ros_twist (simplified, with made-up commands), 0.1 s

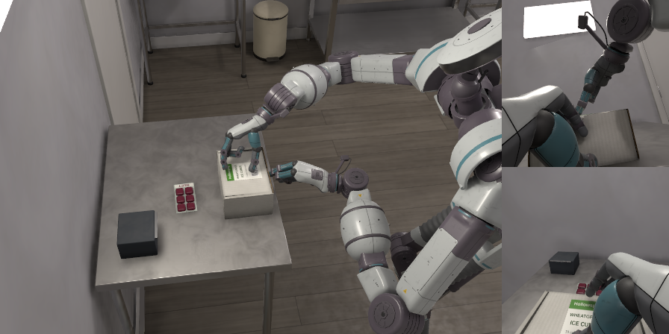R 737 -82 125, 12 58 -80, 99 0 15, 42, tips 22 16 154, 21 102 155, 9 55 93. L 607 -95 54, 76 -34 -55, -64 -23 -73, 17, tips 21 -32 153, 23 -85 155, 9 -54 93. Base. Camera 742 1097 1296, -3 -71 -71, -100 3 0

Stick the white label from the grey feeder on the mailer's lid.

right_twist: {linear: {x: -0.086, y: -0.006, z: 0.002}, angular: {x: 0.00, y: 0.00, z: 0.00}}
right_gripper: {position: 0.047}
right_thumb: {thumb_x: 0.000, thumb_y: 0.000, thumb_z: 0.000}
right_index: {index_x: 0.000, index_y: 0.000, index_z: 0.000}
right_middle: {middle_x: 0.000, middle_y: 0.000, middle_z: 0.000}
left_twist: {linear: {x: 0.000, y: 0.000, z: 0.000}, angular: {x: 0.00, y: 0.00, z: 0.00}}
left_gripper: {position: 0.017}
left_thumb: {thumb_x: 0.000, thumb_y: 0.000, thumb_z: 0.000}
left_index: {index_x: 0.000, index_y: 0.000, index_z: 0.000}
left_middle: {middle_x: 0.000, middle_y: 0.000, middle_z: 0.000}
cmd_vel: {linear: {x: 0.000, y: 0.000}, angular: {z: 0.00}}
